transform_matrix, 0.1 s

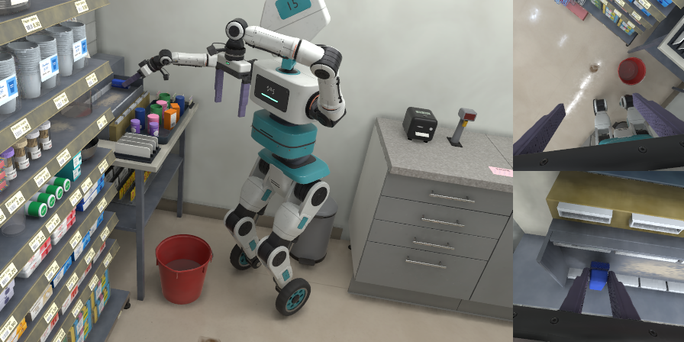R 384 -824 143, 54 -55 -63, 71 70 0, 34. L 427 107 381, 0 0 -100, 0 -100 0, 128. Base. Camera 1307 1252 952, -59 -64 -49, -78 62 12
right matrix: -0.443 0.712 0.545 0.384 0.451 0.702 -0.551 -0.824 -0.775 0.002 -0.632 0.143; gripper: 0.034
left matrix: 1.000 0.001 0.000 0.427 0.001 -1.000 -0.002 0.107 0.000 0.002 -1.000 0.381; gripper: 0.128
base: 0.000 0.000 0.000

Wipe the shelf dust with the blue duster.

right matrix: -0.442 0.711 0.547 0.401 0.450 0.703 -0.551 -0.808 -0.776 0.003 -0.631 0.126; gripper: 0.030
left matrix: 1.000 0.001 0.000 0.428 0.001 -1.000 -0.002 0.106 0.000 0.002 -1.000 0.381
